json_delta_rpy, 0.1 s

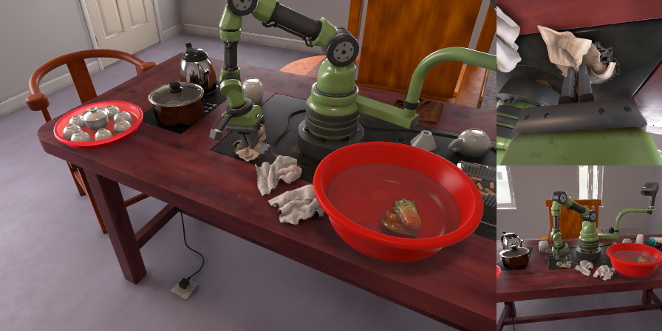R 164 -145 24, -18 17 -97, 22 -95 -21, 4. Camera 784 471 593, -56 -57 -60, -69 72 -4

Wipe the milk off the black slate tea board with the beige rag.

{"arm": {"position": {"x": -3.6, "y": -0.6, "z": -0.1}, "grip": 0.00}}
